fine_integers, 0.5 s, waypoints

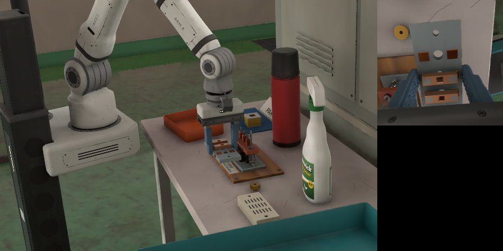R 250 -465 915, -1 1 -100, -98 21 1, 56. Camera -471 -1783 1553, 40 84 -36, 89 -46 -8
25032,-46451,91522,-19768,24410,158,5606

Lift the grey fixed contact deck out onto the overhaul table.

22430,-48242,83348,-19795,24432,135,4619
